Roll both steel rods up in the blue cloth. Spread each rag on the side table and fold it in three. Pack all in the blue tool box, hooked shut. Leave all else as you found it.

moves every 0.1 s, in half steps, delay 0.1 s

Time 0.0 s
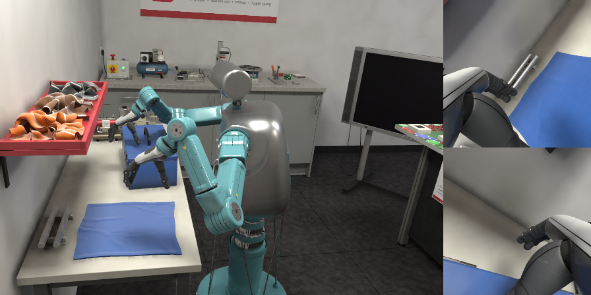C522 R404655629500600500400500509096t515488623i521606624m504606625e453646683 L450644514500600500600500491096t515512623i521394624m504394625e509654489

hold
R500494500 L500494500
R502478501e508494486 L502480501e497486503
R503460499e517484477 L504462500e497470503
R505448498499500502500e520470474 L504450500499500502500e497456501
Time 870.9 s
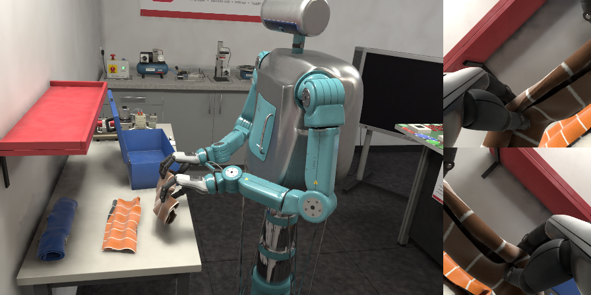C522 R457660563438576483426435481001t516540623i521556625m504557625e533635644 L464660521436577492576564510000t516454625i521438626m505439626e576637489

R500458500e505458498 L500458500e516460529
R500458500e505458498 L500458500e515460531
R500460500e504458500 L500458500e513460530
R500460500e503458499 L500460500e513460530
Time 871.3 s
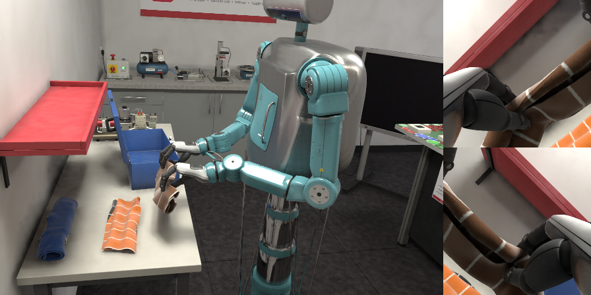C522 R457650563438576483426435480001t516540623i521556625m504557625e534626644 L464651521436577492576564510000t516454625i521438626m505439626e579629496

R500460500e505458498 L500460500e512460532
R500458500e505458498 L502458501e514458539
R500464500e505458498 L500464500e514456543
R500476500e506466496 L500478500e513462550
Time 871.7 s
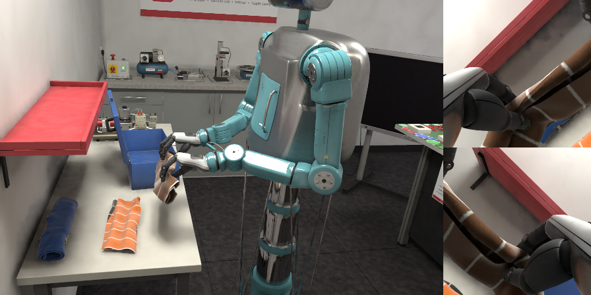C522 R457643563438576483426435480001t516540623i521556625m504557625e535617643 L464643521437577492576564510000t516454625i521438626m505439626e582620503

L500492500e510480542
hold
hold
hold
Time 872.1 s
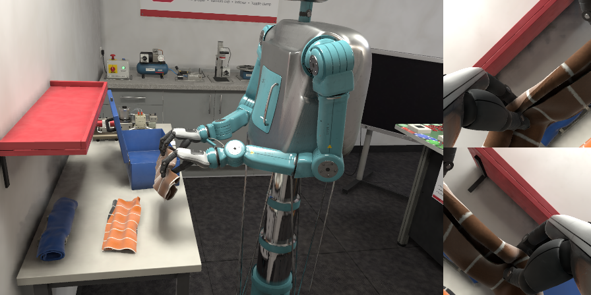C522 R457639563438576483426435480001t516540623i521556625m504557625e536613643 L465639522437577492576564510000t516454625i521438626m505439626e584615510

hold
L500498500
B500497500
B501491501
B502483503
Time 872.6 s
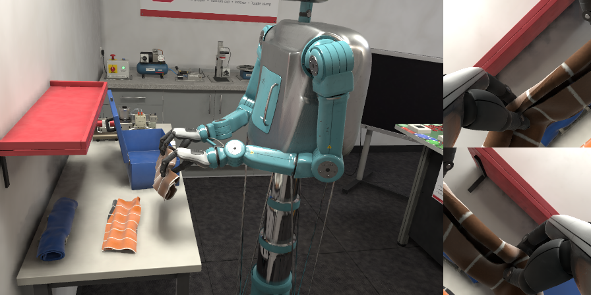C522 R457639563438576483426435480001t516540623i521556625m504557625e535613643 L464639522436577492576564510000t516454625i521438626m505439626e584616510

B502474504
B503466505
B504459506
B505453507
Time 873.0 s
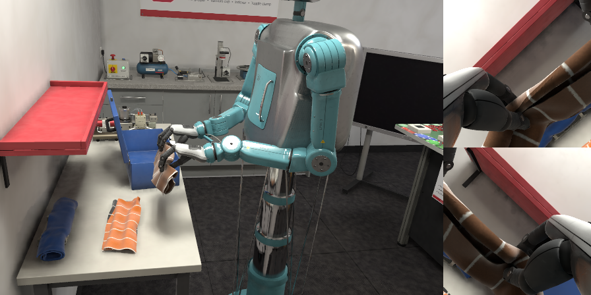C522 R453639574438576482427435479001t516540623i521556625m504557625e532613653 L461639532437577491576564511000t516454625i521438626m505439626e582616521

B505447507
B506442508
B506438509
B507435510
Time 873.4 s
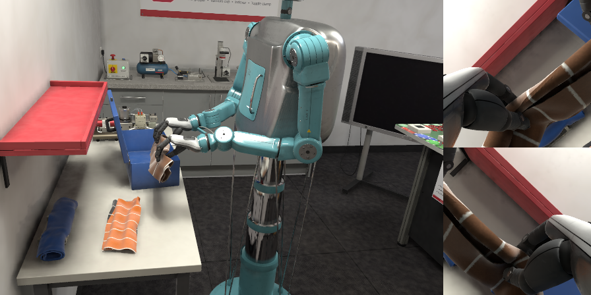C522 R446639594438576481427435478001t516540623i521556625m504557625e523613674 L455639553437577489576564513000t516454625i521438626m505439626e576616543

B507432510
B507431510
B507431510
B507431510
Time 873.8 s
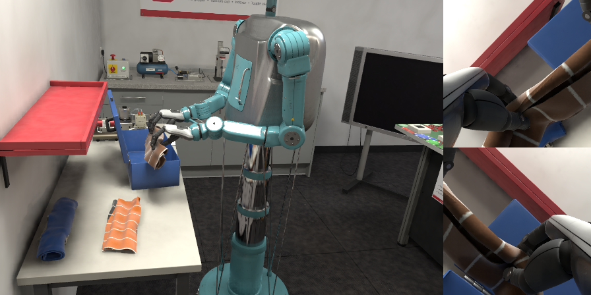C522 R436639619439576479428435476001t516540623i521556625m504557625e511613701 L446639578437577487575564515000t516453625i521438626m505439626e568616571

B507432510
B507435509
B506439509
B505444508
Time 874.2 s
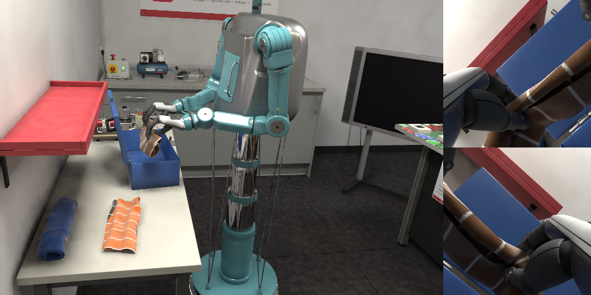C522 R425639644440576477428435474001t516540623i521556625m504557625e497613728 L437639603438577485575564517000t516453625i521438626m505439626e558616600

B505449508
B505455507
B504461506
B503468504
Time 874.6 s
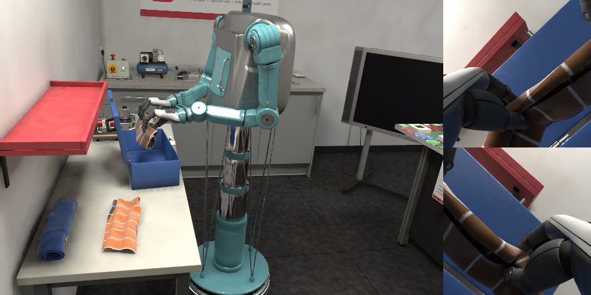C522 R417639661440576476429435472001t516540623i521556625m504557625e487613748 L430639621438577484574564519000t516453625i521438626m505439626e551616622

B502476503
B501485502
B501493501
R502500496
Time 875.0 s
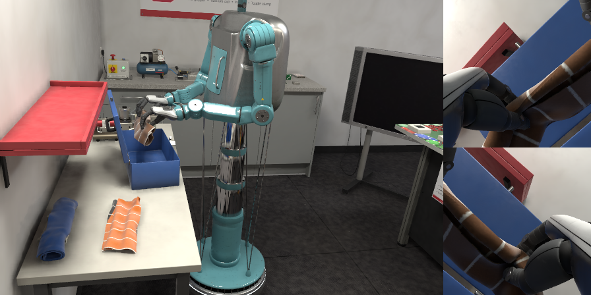C522 R413639669440576475429435471001t516540623i521556625m504557625e482613758 L427639629438577483574564520000t516453625i521438626m505439626e547616632

hold
hold
hold
hold
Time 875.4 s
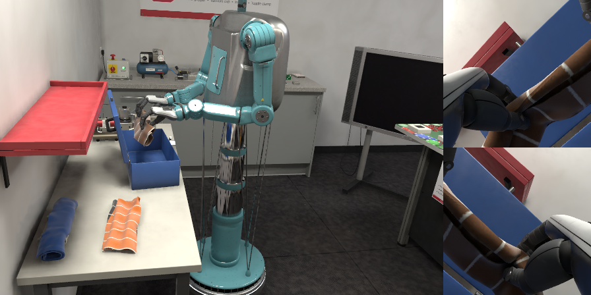C522 R414639669440576475429435471001t516540623i521556625m504557625e481613758 L427639628438577483574564520000t516453625i521438626m505439626e547616632

hold
hold
hold
R498508499501500498500 L499508502
R496518500 L497518501501500498500e493502490
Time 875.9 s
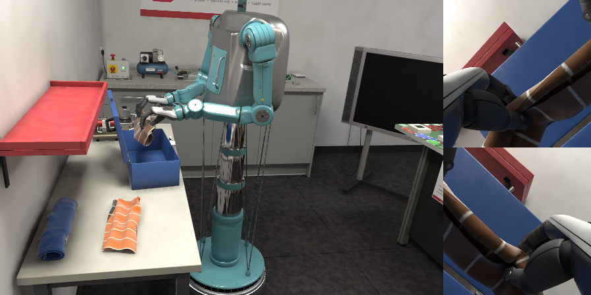C522 R413639669440576475429435471001t516540623i521556625m504557625e481613758 L426639629438577483574564520000t516453625i521438626m505439626e547616633

R494528499502500496500 L494530499502500495500e489502480
R492536499502500495500 L493536497502500495500e484502476
R491544496503500493500 L493544497502498495500e483502479
R490548498503498493500 L492548499501498494500e479504478
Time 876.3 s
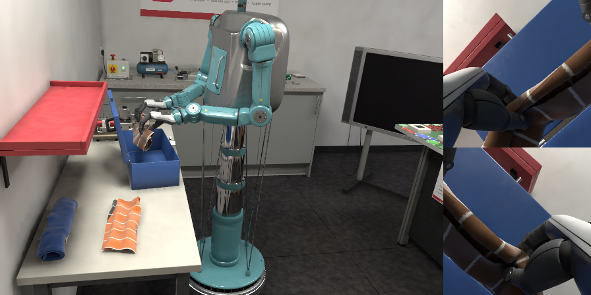C522 R412646668443579476427438470001t516540623i521556625m504557625e481613757 L425646628440579484576562521000t516454625i521438626m505439626e545616630

R490550498503498493500 L490550498501500492500e477502477
R490550498503500493500 L490550498501500492500e474502475
R488550497504500491500 L488550497504500491500e470500474
R486550496505500489500t501514495 L486550496503500488500e466500472
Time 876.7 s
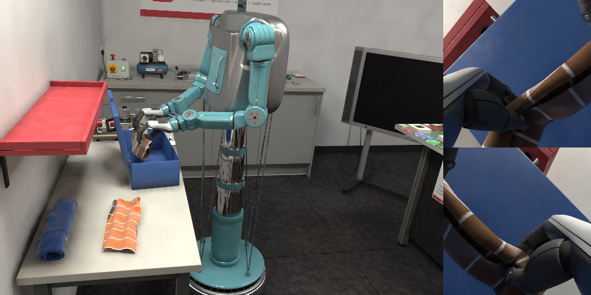C522 R410657668447582478424443468001t516540623i521556625m504557625e480613753 L423657628445582485579557522000t516454625i521438626m505439626e540616625

R487548494505500489500 L487548494503500488500e463498470
R487548494505500489500 L488550497504500486500e462496472
R491550496506500487500m500495498 L491550496504500486500e463496475
R494548499506500485500 L493548497505500485500e467496485
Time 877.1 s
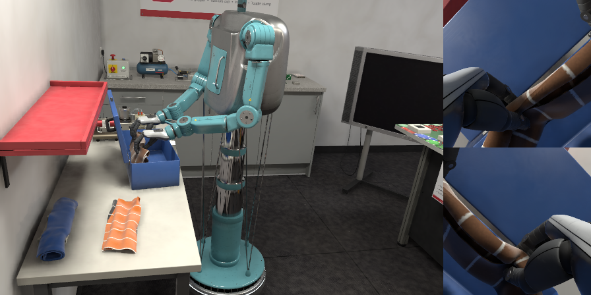C522 R408667667454587481420450467001t516540623i521556625m504557625e477613748 L421667627452587487584549523000t516454625i521438626m505439626e532616620

R496540498505500485500 L496540498505500485500e473496492
R498532499505500485500 L497530501504500486500
R498524499505500489500 L499522502503500488500
R500516500503500493500 L500516500503500493500
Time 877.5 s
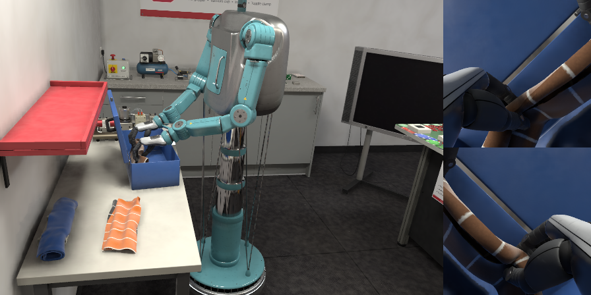C522 R407675667462591484416459465001t516540623i521556625m504556625e475613744 L421675627461591489588541525000t516454625i521438626m505439626e526615618

L500508500
L500502500501500498500
R500500500
hold
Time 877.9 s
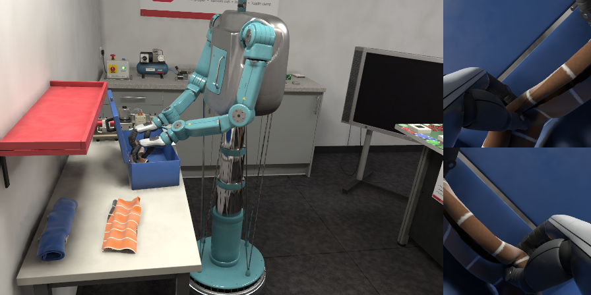C522 R407677667465593486414463465001t516540623i521556625m504556625e474613743 L421677627464593490589537525000t516454625i521438626m505439626e525615618

hold
hold
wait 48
R502502501501500498500 L502502501501500498500
R504506502502500495500 L504506502502500495500
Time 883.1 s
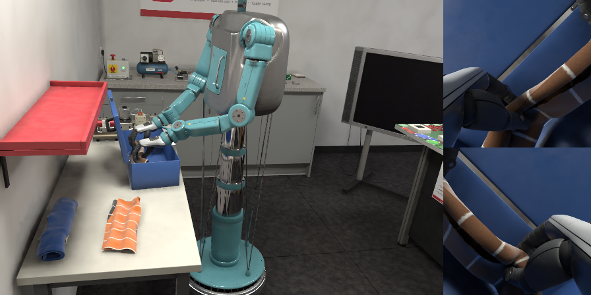C522 R407677667465593486414463465001t516540623i521556625m504556625e474613743 L421677627464593490589537525000t516454625i521438626m505439626e525615617

R505510502504500491500 L505508502501500492500
R509512504505500489500 L508510501503500488500
R512514503506500487500 L512514503504500486500
R514514504506498485500 L513514506505500485500
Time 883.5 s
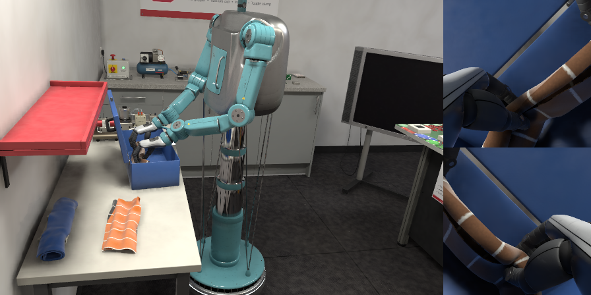C522 R409679668471595488412468464001t516540623i521556625m504556625e473612743 L422679627469595491591532526000t516454625i521438626m505439626e524615617

R514514504507498484500m501495498 L514516504505500485500
R514514504507500484500 L512514503505500485500
R512514503506500485500i499490496 L514514504505502485500
R514514504506500485500 L513514506505502485500
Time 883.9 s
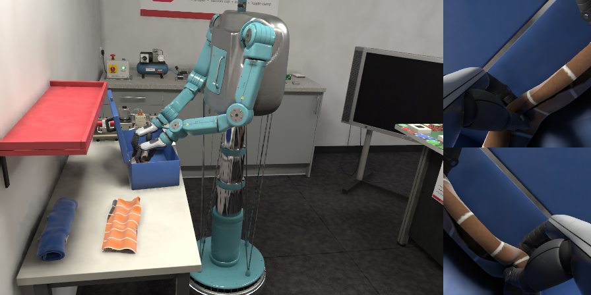C522 R412682669481598493410480462001t516540623i521555624m504556625e471612743 L425682629480598495594521527000t516454625i521438626m505439626e523614615

R515514505506500485500 L515514506503500484500
R515514505506500485500e502502495 L515514506504500482500
R513510501504500486500e524510484 L513512506504500486500
R512508503503500488500e542514479 L512510503505500489500
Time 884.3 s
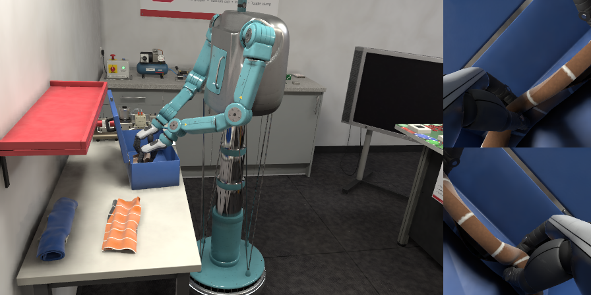C522 R415685670492600497408491461001t516540623i521555624m505556625e471611742 L429685630492600497596509526000t516454625i521438626m505439626e521614614

R509508504503500493500e539512480 L510506502503500493500
R507506505504500495500e527508483 L505504502502500495500
Re515504491 L502502501
R500500500
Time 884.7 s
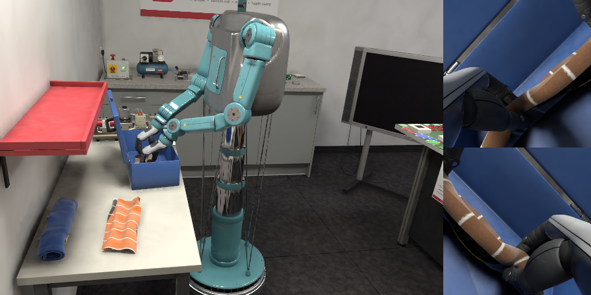C522 R417687670498600499408498461001t516540623i521555624m505556625e478614738 L431687631498600500596502526000t516454625i521438626m505439626e520614613

hold
hold
Rt500509497i500495499m500500499 L500500500498498499500t501486495i500508498m500503498
R500500500497502501500t499485503i500517504m499518503 Lt499515503i500488503m499484502
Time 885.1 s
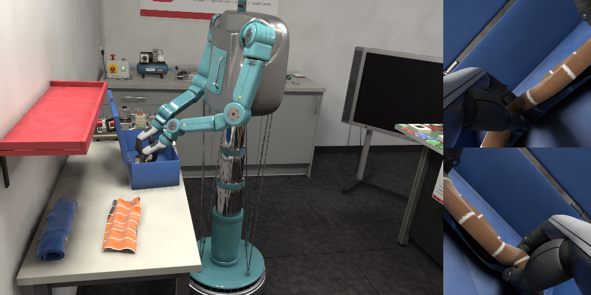C522 R417687670498600500408498461001t516540623i521555624m505556625e478614738 L431687630498600500596502527000t516454625i521438626m505439626e520613613

R500498500t499458502i500541502m499540503 L501498503499500502500t500541502i500466501m499466501
R502498501t499449500i500547499m500544501 Lt500557499i500459498m500462501
R502498501499500502500t500461497i500534496 L502498501499500502500i500469496
Rm500517497 L500498500499500502500t500526495i500485496m500483497
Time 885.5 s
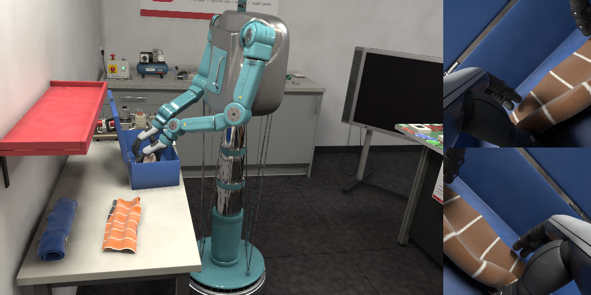C522 R418687670498600499408498462068t515507627i521590628m504590628e479614738 L431686631497600499596503527061t515486628i521409628m504410628e520614614

R500498500499500502500m500507498 L500498500499500502500
R500496500 L502498501
Ri500501500
R502498501 L502498501
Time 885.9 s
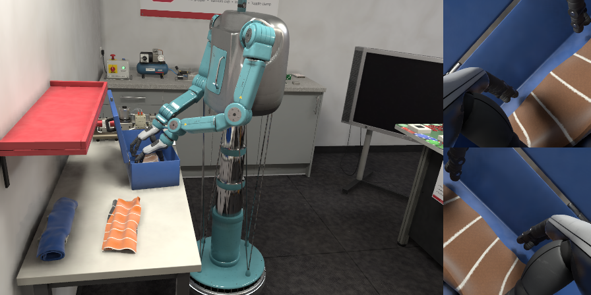C522 R418686670497600498408496462096t515488623i521605624m504606625e480614739 L431686631496600499596504527096t515512623i521398626m504393625e521614614

R502498501
R500496500 L500496500
R500494500 L500494500
R502492501 L502490501
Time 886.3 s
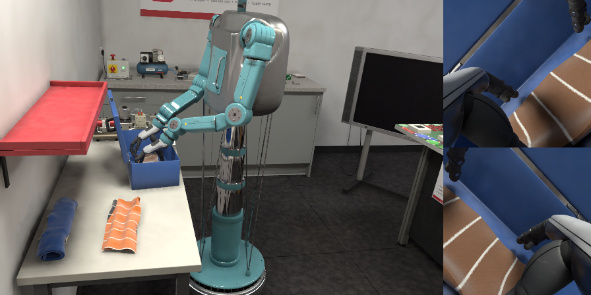C522 R418685671497600498408496462096t515488623i521604625m504606625e480614739 L431685631496600499596504527096t515512623i521399626m504393625e521614614

R504484502499500502500 L503484499499500502500
R504474502500500504500 L503476499498500504500
R502466501499500506500 L502466501498500505500
R502462501497500507500 L502460501499500508500
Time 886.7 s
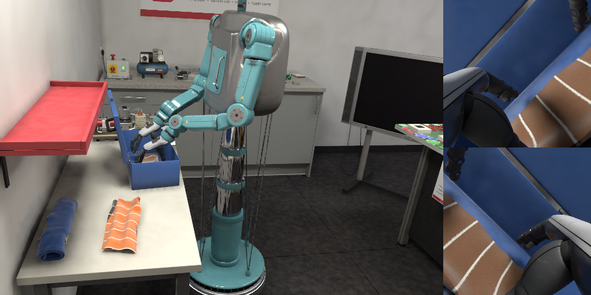C522 R418681671495600498408494462096t515488623i521604625m504606625e481615741 L432681631495600498596506527096t515512623i521399626m504393625e523614613

R500460500496500509500 L502460501498500510500
R500464500496500509500 L500464500498500510500
R500472500497500507500 L500472500497500507500e508500491
R500480500 L498480499
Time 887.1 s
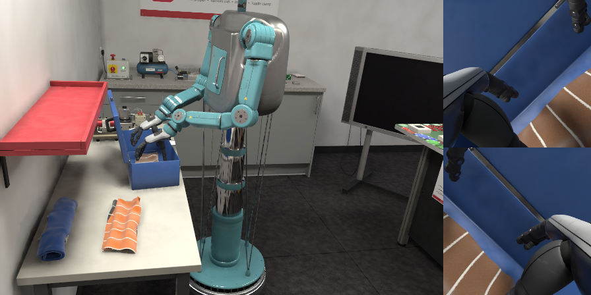C522 R418673671489599495408488462096t515488623i521604625m504606625e483615744 L432673631488599496596513527096t515512623i521399626m504393625e527614612

R500490500499500502500 L498490499499500502500
L500498500
hold
hold
L500500500
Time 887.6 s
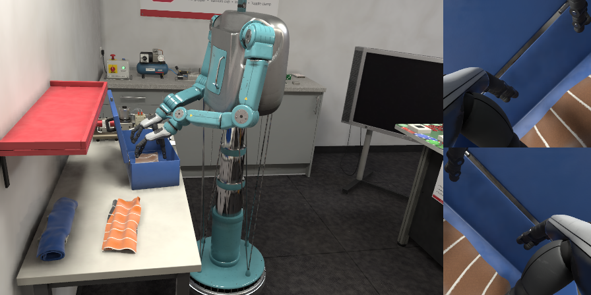C522 R418671671487599494408486462096t515488623i521604625m504606625e483615745 L432671631487599496595514527096t515512623i521399626m504393625e528614610

hold
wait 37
R500490500498500504500t500504501i500495501m500494500 L500488500499500502500t500491501i500502500m500506500
R500478500497500507500t500510501i500489501m500489500 L502476501t500485501i500508500m500511500
R504464502495500511500t500512501i500489500m500487500 L502464501500500504500t500485501i500508499m500513500
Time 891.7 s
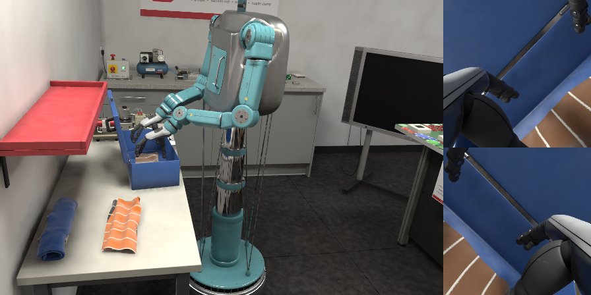C522 R418670671486599494409484462096t515490624i521601626m504603625e484615746 L431670631486599495595515527093t516507624i521401626m504396625e528614610

R503454503495500515500t500513500m500487500 L503456499500500504500t500487500m500512500
R503450508493494516500t500512500i500493499m500488500 L506452496500500504500t500487500i500507499m500512500
R504448515493486516500t500512500i500489500m500488500 L508452491498500504500t500493500i500511500m500512500
R507448525493482516500t500502500i500499500m500499500e508490560 L513454480498500504500t500494500i500512500m500510500
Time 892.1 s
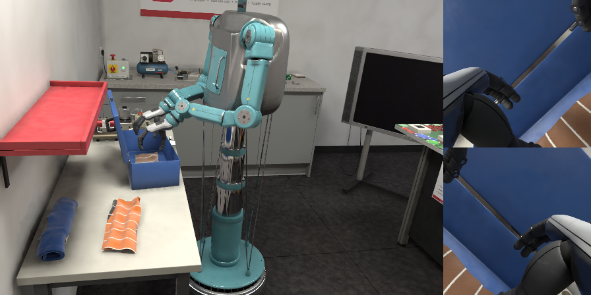C522 R418660672475596488412473461067t515506624i521589625m504587625e486615750 L432660630483598496595518527063t516490624i521411625m504412625e530614608

R509450534491482516500t500506500i500497500m500499500 L517456470498500504500t500496500i500501500m501500500
R507458538492484514500t500501500i500498500m500498500 L521466468t500489499i500502500m500501500
R504468535493488512500t500504500m500495500 L519474471499500502500t500501500
R503480528496492509500t500503500i500495500m500495500 L512484477t500496500i500507500m500504500
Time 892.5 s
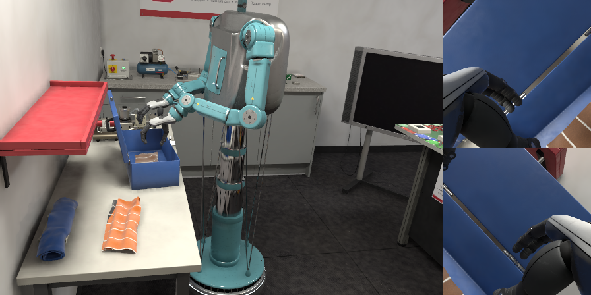C522 R420650678467592480421461452057t515511624i521584626m504583625e487612764 L436652624481598495594520526050t516482624i521418625m504417625e535613603

R503486519498494505500i500498500m500499500 L509490484t500504500i500502500m500502500
Rt500510499i500494499m500498499 L504496491m500502500
Rt500501500i500499500m500499500 L502498496
R500500500t500507500i500494500m500496500
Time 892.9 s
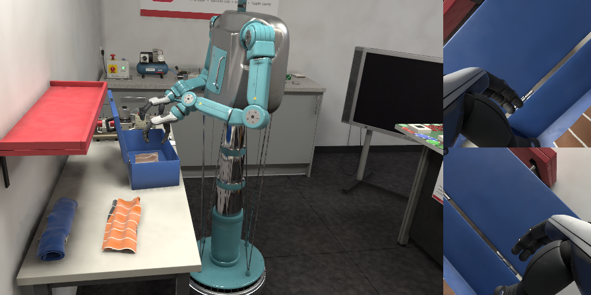C522 R420648682465591477424458450047t515517624i521579625m504580625e488610771 L438650622480598494594521526050t515485624i521421625m504420625e537612600

Rt500496500i500501500m500500501
Rt500497500i500501500
B500504499
B499511498
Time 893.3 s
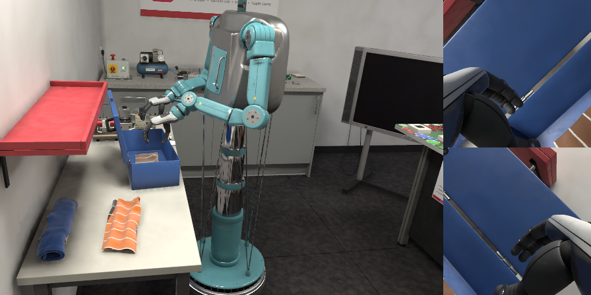C522 R420648682465591477424458450048t515515624i521579625m504579626e488610771 L438650621480598494594521526050t515486624i521421625m504420625e537612600

B498519497
B498527496
B497534495
B497541494
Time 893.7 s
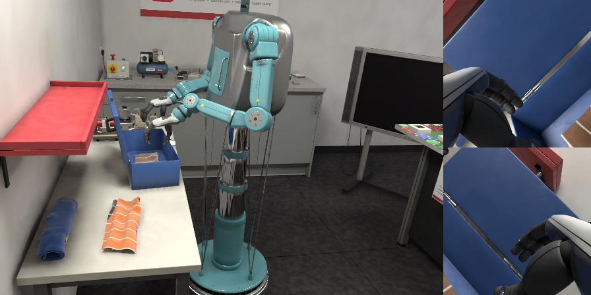C522 R424648674465591477424458451050t515515624i521579625m504579626e491610764 L441650614480598494595521525050t515486624i521421625m504420625e539612593

B497547492
B496552491
B495557491
B495561491
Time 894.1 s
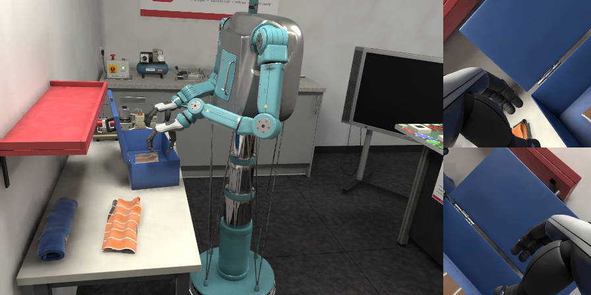C522 R432648657464591478422458453050t515515624i521579625m504579626e501610746 L447650596480598495595520523050t515486624i521421625m504420625e545612574

B496565490
B496567489
B495569489
B494570489
